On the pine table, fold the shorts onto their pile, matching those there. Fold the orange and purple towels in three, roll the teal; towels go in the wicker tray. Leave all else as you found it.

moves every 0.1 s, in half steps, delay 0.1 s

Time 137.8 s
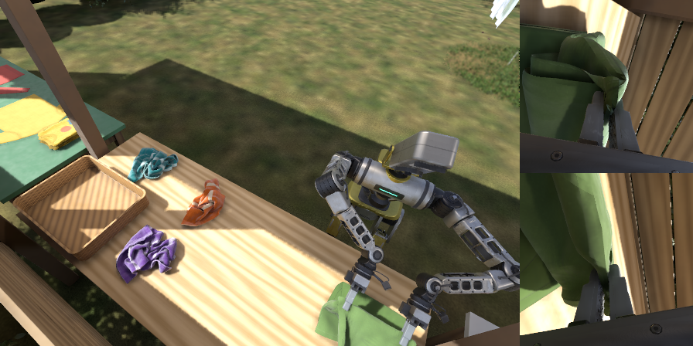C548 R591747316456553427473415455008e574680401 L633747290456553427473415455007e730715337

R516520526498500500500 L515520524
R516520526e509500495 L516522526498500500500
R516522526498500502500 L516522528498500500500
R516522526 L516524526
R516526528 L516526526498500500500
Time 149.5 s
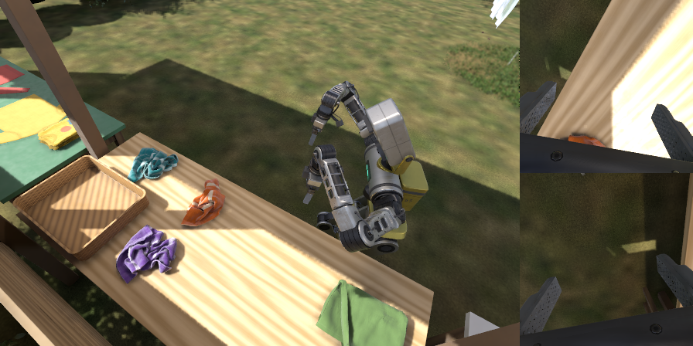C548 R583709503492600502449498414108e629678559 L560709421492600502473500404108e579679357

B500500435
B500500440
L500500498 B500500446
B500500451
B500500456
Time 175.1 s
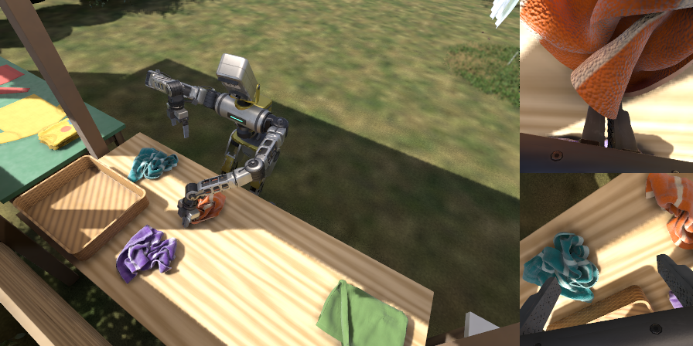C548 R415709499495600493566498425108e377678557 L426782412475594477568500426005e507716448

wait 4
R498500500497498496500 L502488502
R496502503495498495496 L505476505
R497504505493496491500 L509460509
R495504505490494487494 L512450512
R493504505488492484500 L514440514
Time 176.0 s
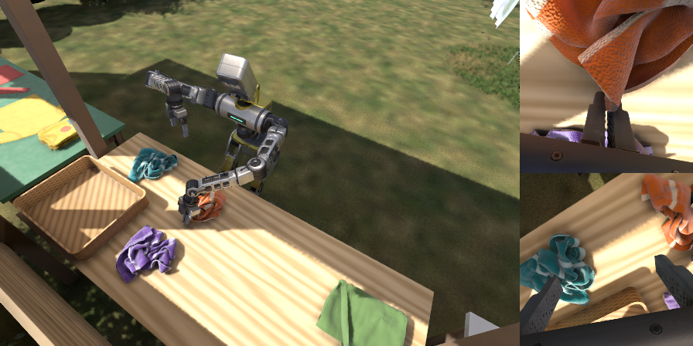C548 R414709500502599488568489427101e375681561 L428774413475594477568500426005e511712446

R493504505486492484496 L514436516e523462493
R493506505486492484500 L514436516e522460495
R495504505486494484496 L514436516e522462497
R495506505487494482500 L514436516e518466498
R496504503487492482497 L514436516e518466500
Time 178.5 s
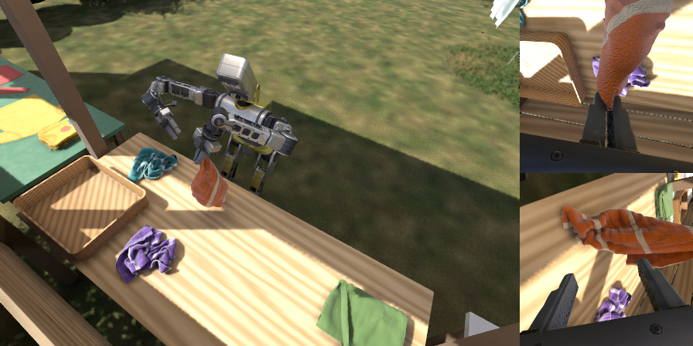C548 R411718499562557446546418466068e371708597 L449689431455587480564516425005e536676450

R497508496488498488500 L517434510501502508500
R497508496490498487495 L519434509501502506500
R497508496490498487500 L517434510501500506500
R497508496488500488500 L517436510501500508500e504472518
R497508494488500488500 L517440510501502508500
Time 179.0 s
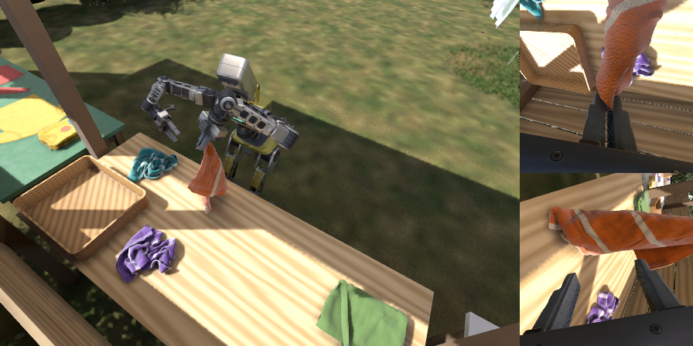C548 R410720498569543442536410476063e372710600 L454671434450584481562520424005e536671453

R497510496490498489497 L517444508501500506500
R497508496493498491500 L513456506501500504500
R498504498495500493500 L509470505
L504484501500500502500
hold
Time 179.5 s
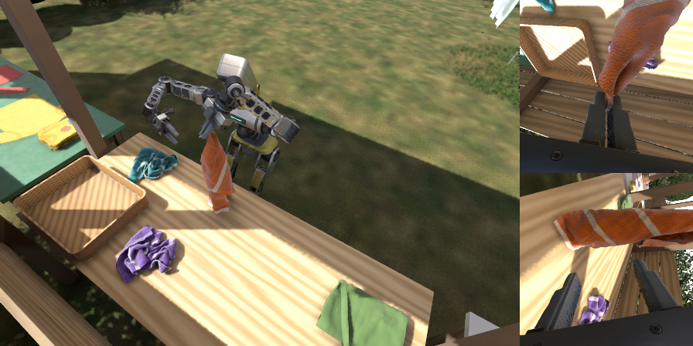C548 R410721497572533439528406482060e373711602 L457659436446582482561523424005e536665457

hold
R500500500
hold
hold
hold
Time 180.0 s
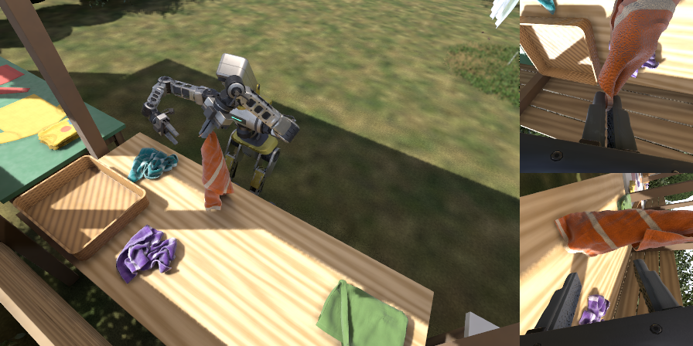C548 R410721497572533439528406482060e373711602 L457659436446582482561523424005e536665457

hold
hold
hold
hold
hold
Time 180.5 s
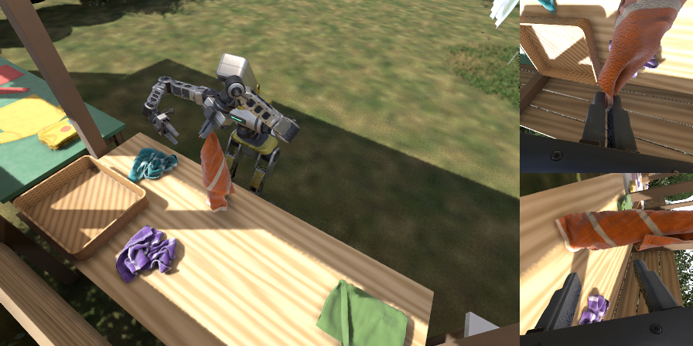C548 R410721497572533439528406482060e373711602 L457659436446582482561523424005e536665457

hold
hold
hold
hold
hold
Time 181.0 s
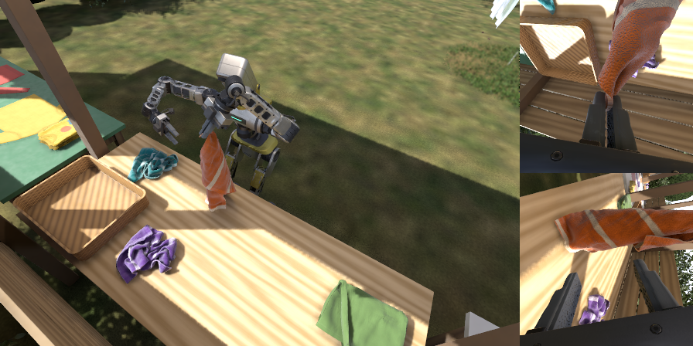C548 R410721497572533439528406482060e373711602 L457659436446582482561523424005e536665457

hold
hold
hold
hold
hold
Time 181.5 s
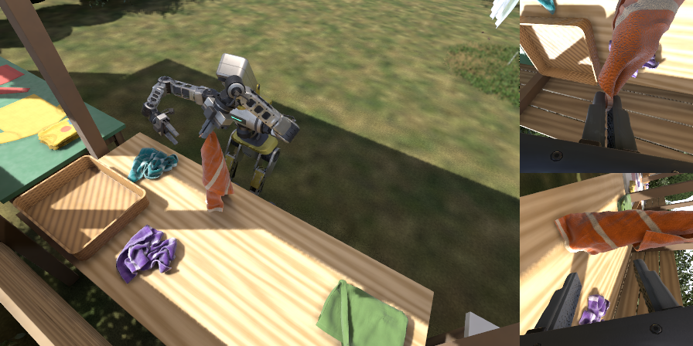C548 R410721497572533439528406482060e373711602 L457659436446582482561523424005e536665457

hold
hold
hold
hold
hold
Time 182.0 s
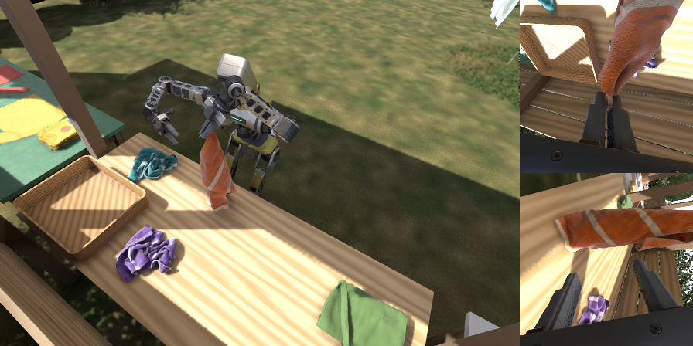C548 R410721497572533439528406482060e373711602 L457659436446582482561523424005e536665457

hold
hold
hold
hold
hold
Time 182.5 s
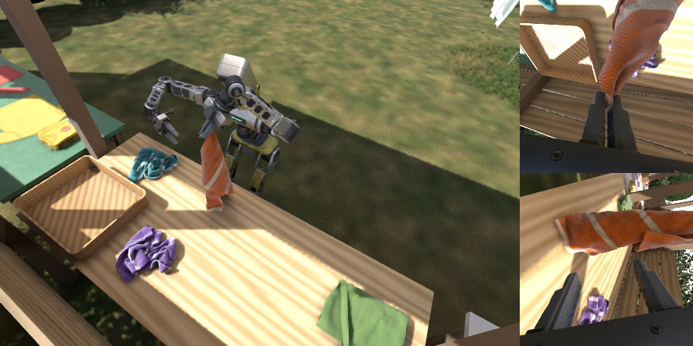C548 R410721497572533439528406482060e373711602 L457659436446582482561523424005e536665457

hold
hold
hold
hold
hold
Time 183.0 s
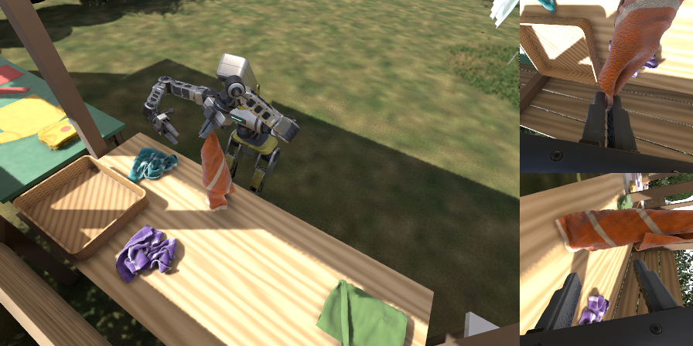C548 R410721497572533439528406482060e373711602 L457659436446582482561523424005e536665457

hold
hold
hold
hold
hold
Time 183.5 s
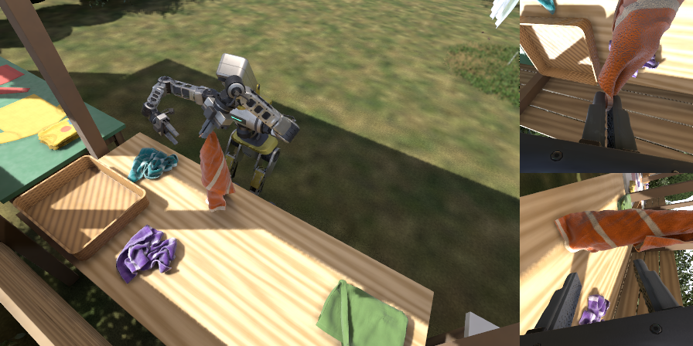C548 R410721497572533439528406482060e373711602 L457659436446582482561523424005e536665457

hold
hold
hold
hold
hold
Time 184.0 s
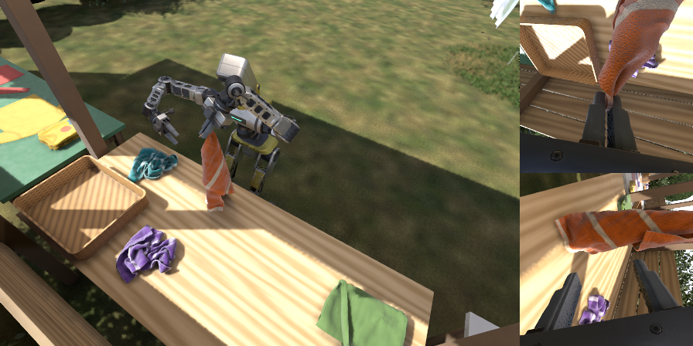C548 R410721497572533439528406482060e373711602 L457659436446582482561523424005e536665457

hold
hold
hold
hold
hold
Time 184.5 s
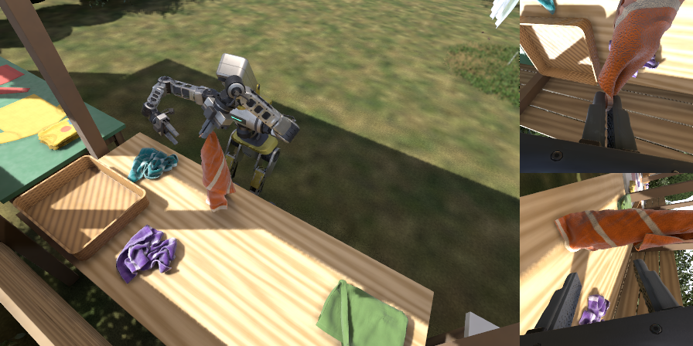C548 R410721497572533439528406482060e373711602 L457659436446582482561523424005e536665457

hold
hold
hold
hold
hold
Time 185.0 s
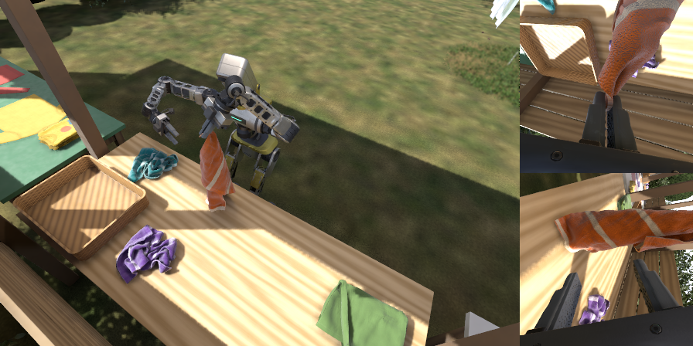C548 R410721497572533439528406482060e373711602 L457659436446582482561523424005e536665457

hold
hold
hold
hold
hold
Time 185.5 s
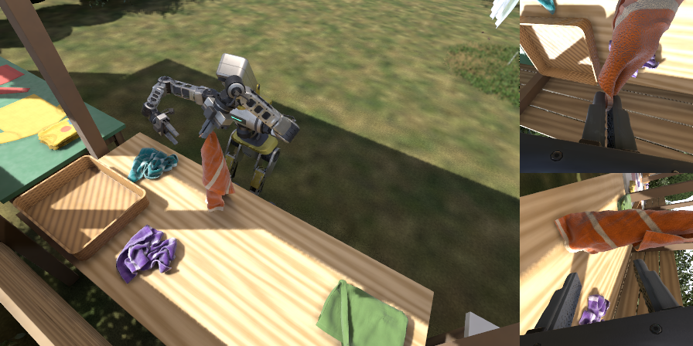C548 R410721497572533439528406482060e373711602 L457659436446582482561523424005e536665457

R503498494502504498500
R506496485505508495497
R509492477509514493500
R512490472511518490500
R514490468512522488500
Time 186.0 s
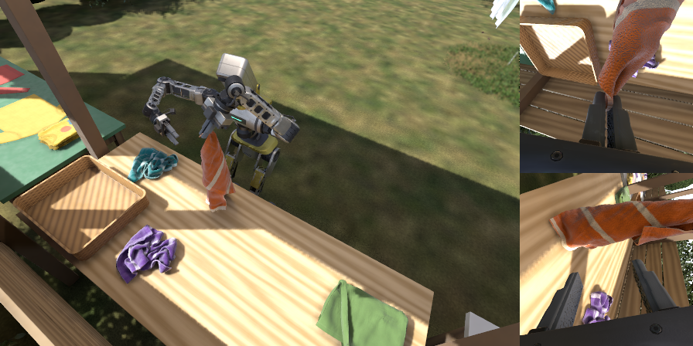C548 R411720492568533435521406475057e372711600 L457659435446582482561523424005e536665457

R515490466514524488500
R515490466514524488500
R516490468514524486496
R516492470514524486500
R516492470514524486500
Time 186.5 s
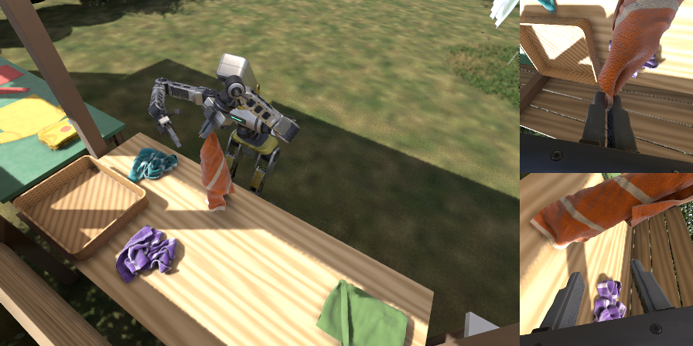C548 R415718484557535425503409460053e370709594 L457659436446582482561523424005e536665457

R518492469514524486500e494478475
R518492471514524486496
R519492473514524488500
R517492473516526486500
R519492475516526486500
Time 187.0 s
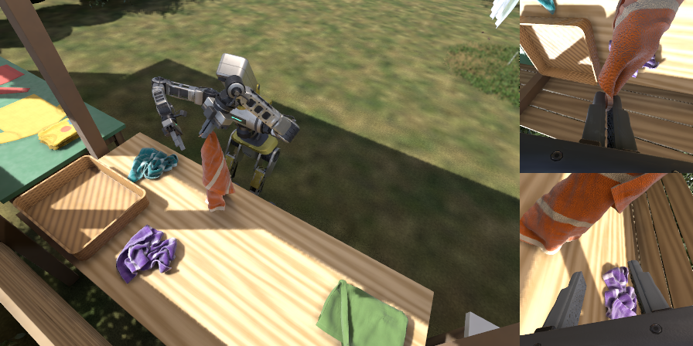C548 R420715476544539419482416449049e369703586 L457659436446582482561523424005e536665457

R519494475514524486497
R517496475514524486500
R517496477514524486500
R519494479510526484500
R521494479506526483497
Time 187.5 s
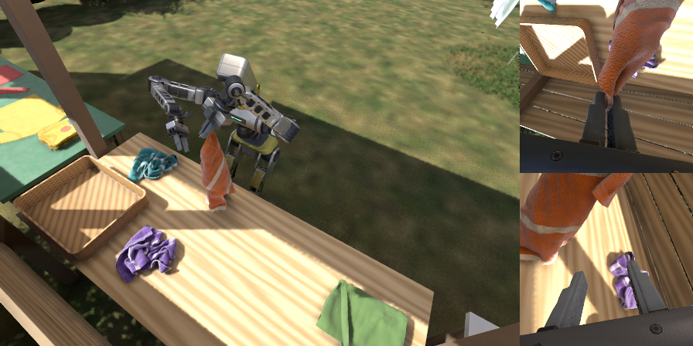C548 R425714470531544416460426446046e369696576 L457659435446582482561523424005e536665457

R521494479503524481500
R519494479503524479500
R520494481501524480500
R522494483501524480500
R524494483501526480500
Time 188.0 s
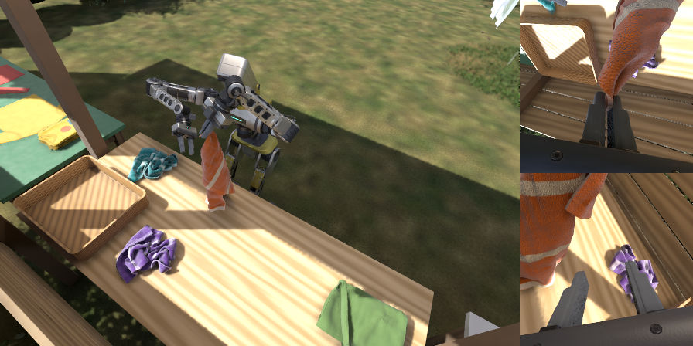C548 R430713465520542412439435455043e369694567 L457659436446582482561523424005e536665457

R524494485501526480497
R524494487499524480500e517486449
R522494487499524480500
R524494487501524480500
R525496489501524480497
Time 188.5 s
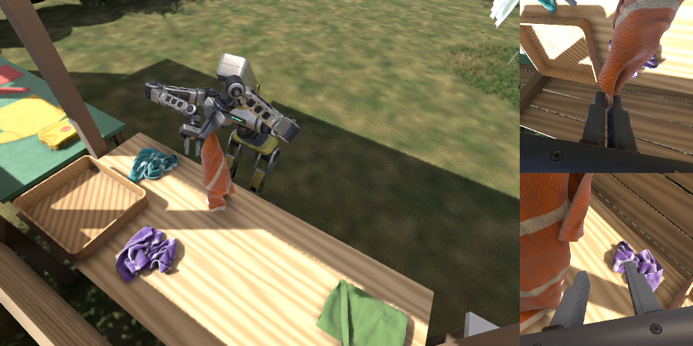C548 R437711460506540408418450473040e374691550 L457659436446582482561523424005e536665457

R525496490501524482500
R525496490501524482500
R527496490501524482500
R527498492501524482500
R527498494501524482500
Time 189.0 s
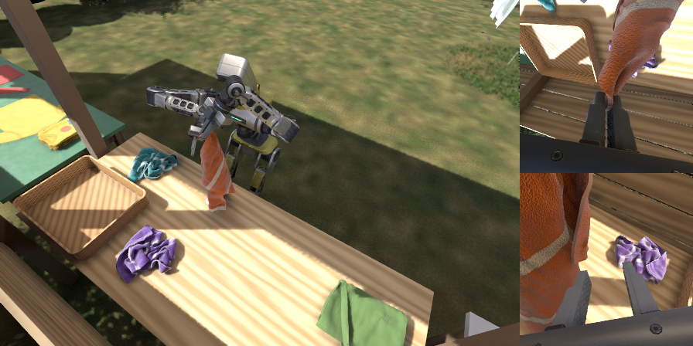C548 R444710458493541409407465492037e382688536 L457659435446582482561523424005e536665457

R528498496501524480497
R528498496501524480500
R528498496501524482497
R526500496500522484500
R524500499500520484500e540488468
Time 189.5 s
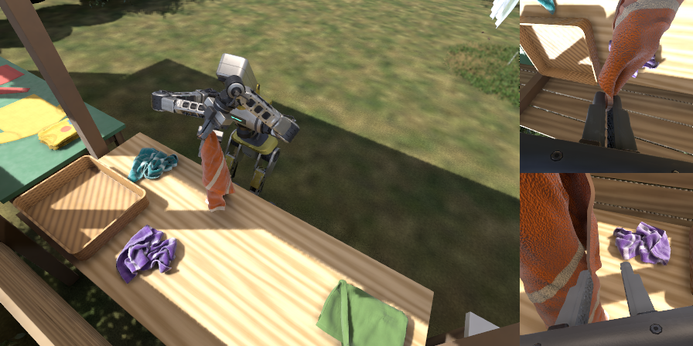C548 R452709457481544412402482513032e393686523 L457659435446582482561523424005e536665457

R520500499500516488500
R514500500501512492500
hold
R502500500
hold
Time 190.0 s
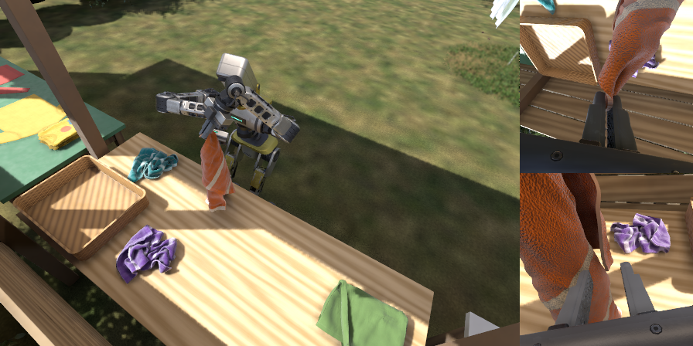C548 R455709457476546415403489522032e398685520 L457659436446582482561523424005e536665457

R500500500500500500500
R500500500500500500497
R497502496
R495504493500500500497
R490508487
R488512484
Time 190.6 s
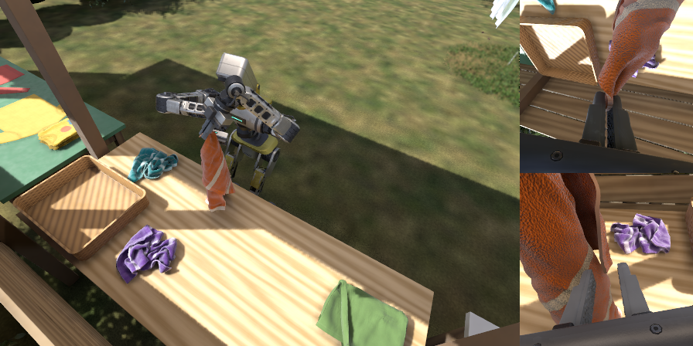C548 R454710455476546415403489522026e397685520 L457659436446582482561523424005e537665457

R487514482
R487514480
R489514477
R490514475
R495512476
